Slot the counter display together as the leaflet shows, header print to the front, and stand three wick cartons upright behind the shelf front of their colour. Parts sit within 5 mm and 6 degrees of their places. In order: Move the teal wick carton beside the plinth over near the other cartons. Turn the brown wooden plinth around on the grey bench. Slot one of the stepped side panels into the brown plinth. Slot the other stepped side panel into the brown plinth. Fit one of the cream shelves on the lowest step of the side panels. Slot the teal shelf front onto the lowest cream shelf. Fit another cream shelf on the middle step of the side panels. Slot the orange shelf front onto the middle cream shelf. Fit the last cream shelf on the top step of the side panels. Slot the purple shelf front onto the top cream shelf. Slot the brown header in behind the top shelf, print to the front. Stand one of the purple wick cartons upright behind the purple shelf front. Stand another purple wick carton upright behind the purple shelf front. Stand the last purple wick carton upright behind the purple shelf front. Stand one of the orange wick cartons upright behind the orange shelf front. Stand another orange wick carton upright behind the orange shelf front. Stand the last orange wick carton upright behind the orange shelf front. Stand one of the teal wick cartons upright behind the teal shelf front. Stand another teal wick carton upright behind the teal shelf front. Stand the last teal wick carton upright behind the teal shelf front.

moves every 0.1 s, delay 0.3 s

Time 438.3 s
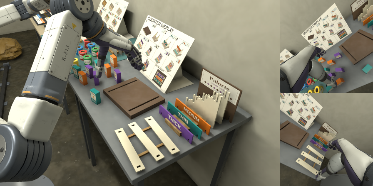C536 R484583391500600500586500552096t515488623i521606624m504606625r487607622l472604602e444583314 L441599487500600500414500448096t515512623i521394624m504394625r487393622l472396602e361577526

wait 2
Li501500500r500511501l500502501
Li502500500m501500500r500542494l502524507
Lm502500500r502564467l506554496
Li502500500r503553447l507562468
Lr502525453l504539454
Lr501504475l502513464
hold
Lr500500498
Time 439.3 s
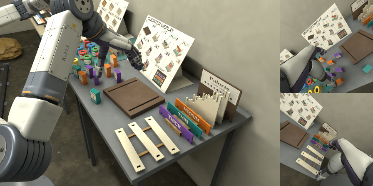C536 R484583391500600500586500552096t515488623i521606624m504606625r487607622l472604602e444583314 L441599487500600500414500448096t515512623i523394624m506394625r489456592l477448599e361577526

L500503498r500500498l501500498
L501507495501499499500
L502516489502497497500l500500498
L503526483503496496500t500499500i500501500m500501500l500500498
L504535476504494495500t500488501i500515501m500512500r500499500l500500498
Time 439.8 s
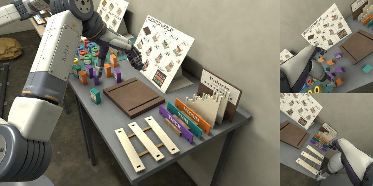C536 R484583391500600500586500552096t515488623i521606624m504606625r487607622l472604602e444583314 L441599487500600500414500448096t515512623i524395624m506394625r490460567l479461563e361577526

L505540472505493494500i500515501
L505543470506493493500t500486501i500513500m500512500
L505544470506493493500t500489500i500511500m500512500e522518481
L505544470506493493500t500488500i500512500m500512500
L505543471506493493500t500487500i500512500m500512500
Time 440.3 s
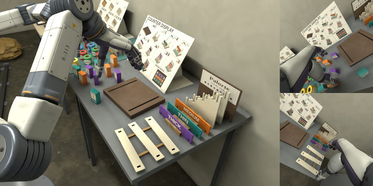C536 R484583391500600500586500552096t515488623i521606624m504606625r487607622l472604602e444583314 L443613478507600506419509442083t515503624i524407626m506403625r490460566l479461560e366584523

L505541472505493493500t500488500i500512500m500512500
L504538474504494494500t500489500i500505500m500511500
L503529480503495495500t500497500i500504500m500505500
L502520486503496497500t500498500i500502500m500504500e510509484
L501511493502498498500t500501500m500501500
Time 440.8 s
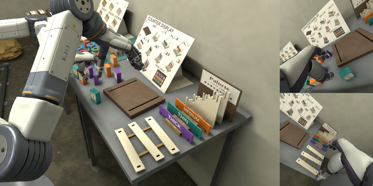C536 R484583391500600500586500552096t515488623i521606624m504606625r487607622l472604602e444584314 L446635464517597518429525434048t515485624i524424625m506420625r490460566l479461560e378595511

Lt500493499i500504499m500504499r500500499l500500499
Lt500499500i500501500m501500500r500501500
L500500500t500494499i500503499m500503499r500500499
Lt500501500i500498500m500499500r500500501
Li500498500l500500501
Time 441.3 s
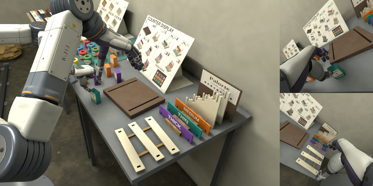C536 R484583391500600500586500552096t515488623i521606624m504606625r487607622l472604602e444583314 L448644457522595523434531431037t515480624i524429625m506428625r490460566l479461560e383600503

L500504500
L500509500
L500516501499501501500
L500519501
L500517501
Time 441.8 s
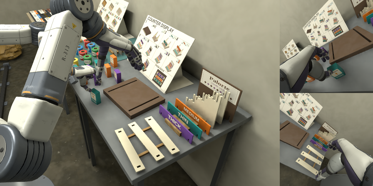C536 R484583391500600500586500552096t515488623i521606624m504606625r487607622l472604602e444583314 L448645457522595523434531432035t515478624i524428625m506428625r490460566l478461560e383600503

L500512500t500496500i500504500m500504500
L501506499
L501502498i500504500m500504500
L501500498t500497500i500504500m500504500
Lt500497500i500504500m500504500
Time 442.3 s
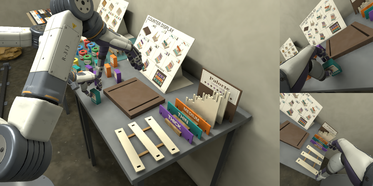C536 R484583391500600500586500552096t515488623i521606624m504606625r487607622l472604602e444583314 L448652458521595522433530432034t515478624i524429625m506428625r490460566l478461560e382604503

Li500504500m500504500
Lt500501500i500504500m500504500
Lt500499500i499500500m501500500
Lt500494498i499501499m500501499r500500498l501500498
Lt501488498i499502499m500502499r500500497
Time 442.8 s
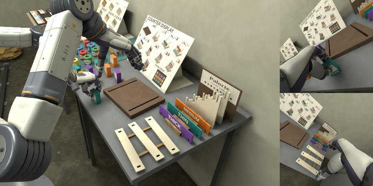C536 R484583391500600500586500552096t515488623i521606624m504606625r487607622l472604602e444583314 L448652457521595522433530432024t515473624i524435625m506435625r490460566l478461560e382605502

Lt501488497i500504499m500504498l501499497
L500497500t501490498i500505499r500500497l501499497
L500492500i500506499m500506498r500500497
L500486500r500500497l500500498
L500483500r500500497l500500498e502488502
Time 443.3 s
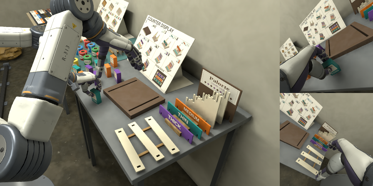C536 R484583391500600500586500552096t515488623i521606624m504606625r487607622l472604602e444583314 L448652457521595522433530432021t515471624i523435625m506435625r490460564l479461558e382605502

L500484500l500500498
L500489500m499504499r500499497l500499498
hold
Lr500499498l500499498
L500500500
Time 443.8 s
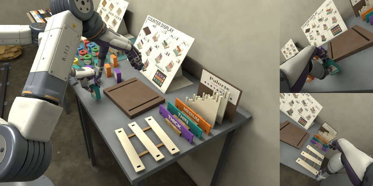C536 R484583391500600500586500552096t515488623i521606624m504606625r487607622l472604602e444583314 L448646457521595522433530432020t515472624i524436625m507436625r490460560l479460554e383601503

Lr499499498l500499498
hold
L501498504
L503496509
L508492521
L513487533500501500500r500499500
L516483544
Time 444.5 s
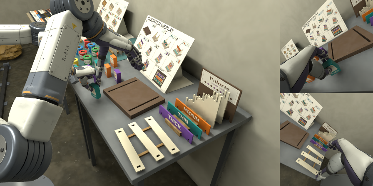C536 R484583391500600500586500552096t515488623i521606624m504606625r487607622l472604602e444583314 L448644458521595522433530432021t515471624i524436625m506436625r490458556l478458551e383600503

L518482549500501500500e481484525
L520482552499502500500e480484524
L521483552499504500500e479486523
L522486553499506500500e478488522
L524487553499508501500
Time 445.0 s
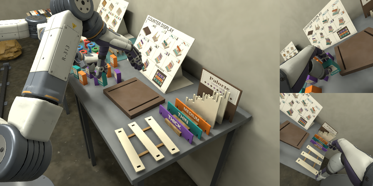C536 R484583391500600500586500552096t515488623i521606624m504606625r487607622l472604602e444583314 L454638474521595521432530433021t515471624i524436625m506436625r490458556l478458551e376595513

L524491553498509501500
L524494553498509501500
L522505552498509501500
L520518550498508501500e492507505
L516531543498507501500e495511502
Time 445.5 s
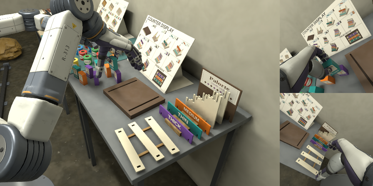C536 R484583391500600500586500552096t515488623i521606624m504606625r487607622l472604602e444583314 L467631503521596516424526441021t515471624i524436625m506436625r490457556l478458551e366590523

L512537535499505500500e499514499
L508534522500504500500
L504527510500502500500
L501516502
hold
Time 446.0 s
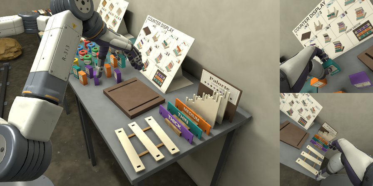C536 R484583391500600500586500552096t515488623i521606624m504606625r487607622l472604602e444583314 L475641524521597511417524449021t515471624i524436625m506436625r490457556l478458551e363593525

L499502499
hold
hold
L500503499
L501506499
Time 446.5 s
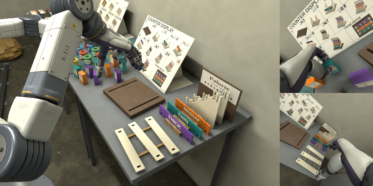C536 R484583391500600500586500552096t515488623i521606624m504606625r487607622l472604602e444583314 L476648526521597510416524450021t515471624i524436625m506436625r490457556l478458551e363597524

L501509499
L500509499
L500508499500500501500
L500505499
L500503500
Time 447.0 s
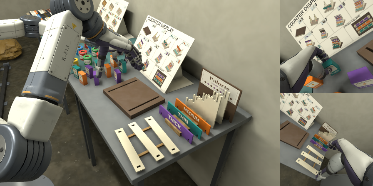C536 R484583391500600500586500552096t515488623i521606624m504606625r487607622l472604602e444583314 L476651526521597511416524450021t515471624i524436625m506436625r490457556l478458551e364598523

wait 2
Lt500495499i499503499m500502499
Lt499500500i500501500m500501500
Lt500502500i500498500m500498500
Lt500504500i500496500m500496500
Lt500504500i500495500m500495500
Li500496500
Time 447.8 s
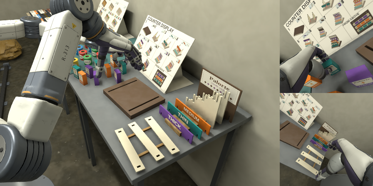C536 R484583391500600500586500552096t515488623i521606624m504606625r487607622l472604602e444583314 L476653526520597511416523450022t515472624i524436625m506436625r490457556l478458551e364599523

Li500497500m500497500r500501504l500501501
Ll501502505
L501497500r500502507l500502504
L500492500l501502504
L500482499r500501505l501502503
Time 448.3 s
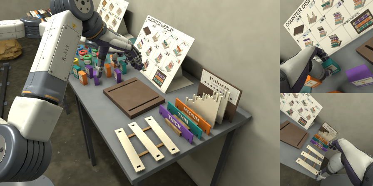C536 R484583391500600500586500552096t515488623i521606624m504606625r487607622l472604602e444583314 L476653526520597511416523450032t515476624i524430625m506430625r490458558l478459551e364599523

L499472498r500500502l501501503
L496465494501502499500t500512500i500488500m500488500r500500502e495481507
L491461488501505498500t500522500i500478500m500478500
L488466484501509497500r500500501l500499501
L488476481502513495500
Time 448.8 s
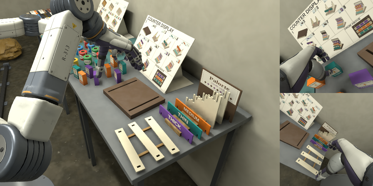C536 R484583391500600500586500552096t515488623i521606624m504606625r487607622l472604602e444583314 L476645525521597511416523451033t515477624i524429625m506429625r490460565l479462558e364597524

L488486479502516494500l500499501
L489490479502517494500
L490492481502516495500
L490492482502515495500
L492494485502512495500
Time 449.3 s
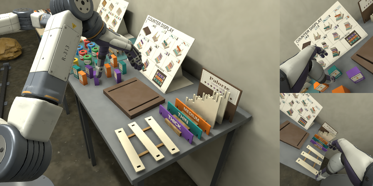C536 R484583391500600500586500552096t515488623i521606624m504606625r487607622l472604602e444583314 L470631517530595509410531469076t515499624i524408625m506408625r490460566l479461559e356591530

L494495490501509496500
L497498495500505498500
L499499498
hold
hold
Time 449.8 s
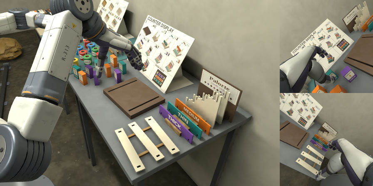C536 R484583391500600500586500552096t515488623i521606624m504606625r487607622l472604602e444583314 L467628509539592505409539489076t515499624i524408625m506408625r490460566l479461559e348591533

B500500501
B500499509
B500496524
B500493540
B500491553
B499490562
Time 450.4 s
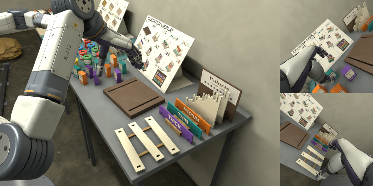C536 R484583394500600500585500553096t515488623i521606624m504606625r487607622l472604602e445583315 L465628511539592505409539488076t515499624i524408625m506408625r490460566l479461559e346591534

B498489566
B499489565
B498490559
B497492551
B499495536
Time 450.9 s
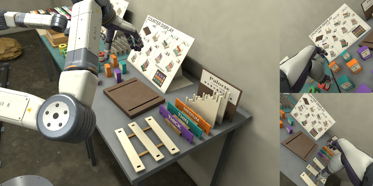C536 R484583423500600500571500571096t515488623i521606624m504606625r487607622l472604602e462583336 L439628534537592513414539468076t515499624i524408625m506408625r490460566l479461559e321591530

B499497521
hold
hold
hold
hold
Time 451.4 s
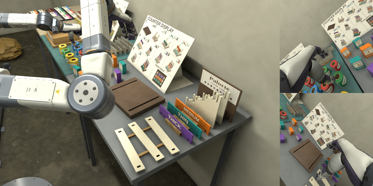C536 R480583443500600500560500580096t515488623i521606624m504606625r487607622l472604602e472583356 L420628545535592518419539456076t515499624i524408625m506408625r490460566l479461559e300591523

hold
hold
Rr500499500
Ri501500500m501500500r500482501l500495503
Ri502500500r501452490l503467506
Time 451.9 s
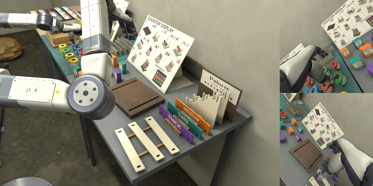C536 R480583442500600500560500580096t515488623i521606624m504606625r487607622l472604602e472583355 L420628545535592518419539456076t515499624i524408625m506408625r490460566l479461559e300591523

Rm502500500r502437461l507440489
Ri502500500r502454449l507441460
Rr502480458l502468454
Rr501497482l501494468
Rl500501491
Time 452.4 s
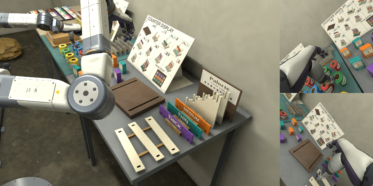C536 R480583442500600500560500580096t515488623i523605624m505606625r488559611l476571608e472583355 L420628545535592518419539456076t515499624i524408625m506408625r490460566l479461559e300591523

Rr500501496l501501496 L500500499
R503504502500501501500r500501496 L503501495500501500500
R506510504499503501500r500500498l501500498 L506501489501502500500
R513521508498506502500r500500499l500500499 L514503477503503501500
R519530512497509504500r500500499 L520504465504504501500
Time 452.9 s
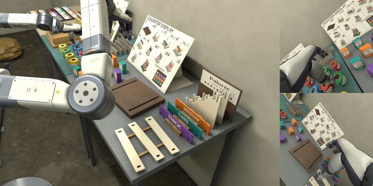C536 R480583442500600500560500580096t515488623i524605624m506606625r490540568l479539561e472583355 L420628545535592518419539456076t515499624i524408625m506408625r490460566l479461559e300591523

R524538515496511505500 L526506456504505502500
R526543516496513506500 L528507452504506502500e529503496
R527545517496513505500 L529507451503506501500
R527546518496513505500 L529507450503505501500
R526545517496513505500 L528508451503504501500
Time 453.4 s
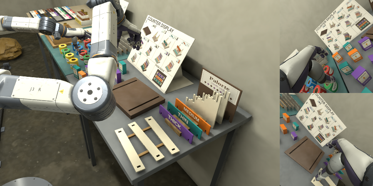C536 R488597447494600496570508571096t515488623i524605624m506606625r490540566l479539560e472587359 L429630530534592521416540464076t515499624i524408625m506408625r490460566l479461559e308594523

R526545517496513505500 L529508451503504501500e539506487
R526545517496512505500 L529508451503504501500e539505485
R526546517496511504500 L529508452503504501500e540506482
R524547516497511504500 L529508452502504501500e539506480
R522547515497510504500 L529508451502504501500e540505477
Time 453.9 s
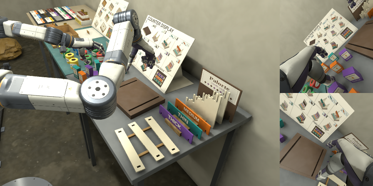C536 R501620456482598491583520552096t515488623i524605624m506606625r490540566l479539560e472593369 L444634505534591523412540473076t515499624i524408625m506408625r490460566l479461559e326597518

R519545513498508503500 L529507451503504500500e538505475
R514542510498506501500 L529508451503504500500e539505471
R508531505 L529509452503504501500e537504469
R502521502500501500500 L529511452504505501500e535504467
R500510500 L524518460505507501500e527511470
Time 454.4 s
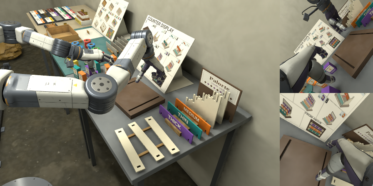C536 R512643463473596489588529536096t515488623i524605624m506606625r490540566l479539560e471600382 L459638480535590525410540481076t515499624i524408625m506408625r490460566l479461559e346600508

L519526469505508502500e517524473
L511526484504505501500
L504520494
L500511500
hold
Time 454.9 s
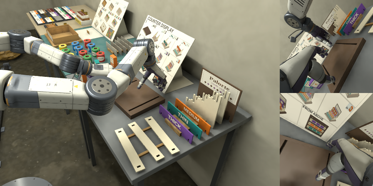C536 R513650464473596489589529535096t515488623i524605624m506606625r490540566l479539560e470603385 L471647460534590528407537494076t515499624i524408625m506408625r490460566l479461559e361605492

hold
hold
R501505499 L501506499499501500500
R501511499 L501512499e498513496
R501515499 L500517499e496521494
R500516500 L500517499e497519493
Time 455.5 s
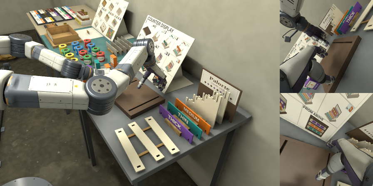C536 R513650464473596489589529535096t515488623i524605624m506606625r490540566l479539560e470603385 L471651460535589529408538495076t515499624i524408625m506408625r490460566l479461559e361609490

R499514499 L501514500
R498510498 L502510501
R497505497 L503505502
R496501497 L503502503
R495500496 L501500503
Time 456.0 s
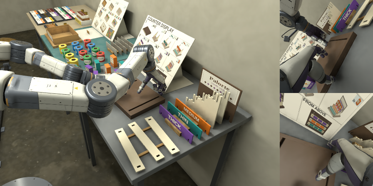C536 R513657464473596489589529535096t515488623i524605624m506606625r490540566l479539560e469606384 L472658460535589528408538495076t515499624i524408625m506408625r490460566l479461559e360616487

R494500493 L497500502
R492500490501499500500 L493500501500501500500
R488500486501498501500 L489500501
R484500481501498501500m499495501 L485500502500502500500
R481500477501498502500m499493501e502497469 L482499502500502500500
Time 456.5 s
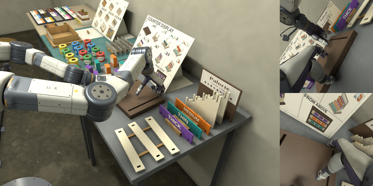C536 R511658461473596490589529535096t515488623i524606624m507610625r490540566l479539560e469607381 L472659461535589528408538495076t515499624i524408625m506408625r490460566l479461559e360617487

R478500474501497502500m499492502e501495465 L480499503501503500500
R477500473502497502500i499495502m499491502 L481499503501503500500
R477500472502496502500m499491502 L482500505500503501500
R476500471502496502500i499494502 L482500505500503501500
R476500472502495502500i499494502m500492501 L484500506500503500500
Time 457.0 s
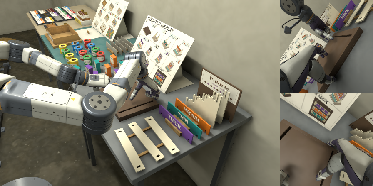C536 R503658451473596491587529540096t515488623i524609623m506610625r490540566l479539560e470606368 L464659462537589527408538499076t515499624i524408625m506408625r490460566l479461559e354618493

R477500473502495502500i500494502 L486500507500504500500e487496513
R480500476502496502500i500494502 L489500507500503500500e489494512
R482500480502497502500m501497500 L492499507501503500500
R486500485501497502500i500493502 L495500505t499498500
R490500489m501500500 L498500503500502500500
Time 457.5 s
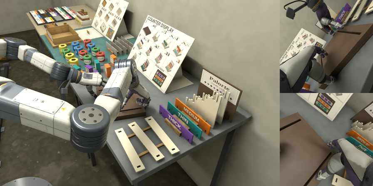C536 R493658438471596493584529547096t515488623i523608624m506603626r490540566l479539560e468603349 L456659465538589525407538505077t515500624i524408625m506408625r490460566l479461559e347618500

Rm500501500 Lt499497501
Rm500502500 L500500501
Ri501492503m500503500 Lt499496501
R498500500m500503500
L500500500t500496500
